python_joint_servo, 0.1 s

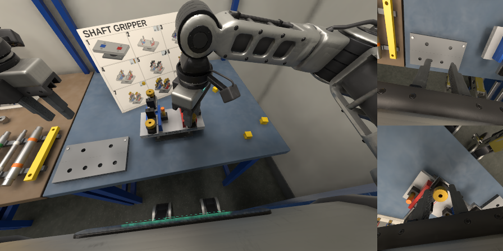R joints 86 24 -80 116 90 -99 34, 345 -40 137, 1 1 -100, -84 54 0, 35. L joints 101 72 -84 124 -78 101 -126, 344 284 187, 0 0 -100, 2 -100 0, 36. Torso joints 379. Base. Head -6 54. Camera 112 -7 422, 58 -6 -81, -10 -100 0
right.servo_j([1.508, 0.424, -1.389, 2.020, 1.578, -1.723, 0.595])
right.gripper.move(0.035)
left.servo_j([1.755, 1.251, -1.468, 2.159, -1.366, 1.766, -2.193])
left.gripper.move(0.036)
torso.move(0.379)
base.move(0.000, 0.000, 0.000)
head.move(-0.100, 0.949)

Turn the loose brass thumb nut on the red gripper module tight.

right.servo_j([1.509, 0.420, -1.389, 2.020, 1.577, -1.728, 0.083])
right.gripper.move(0.036)
left.servo_j([1.756, 1.251, -1.467, 2.159, -1.365, 1.767, -2.192])
head.move(-0.100, 0.946)
